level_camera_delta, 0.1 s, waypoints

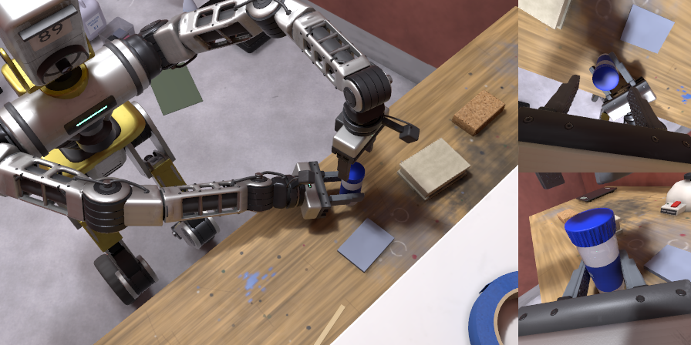R 138 961 547, 95 24 18, 19 0 -98, 42. L 132 856 548, 1 100 0, -63 0 -78, 72. Camera 1006, -5 85 52, 100 6 0

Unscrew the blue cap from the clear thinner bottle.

R500500500500499501490 L500510500500504500492
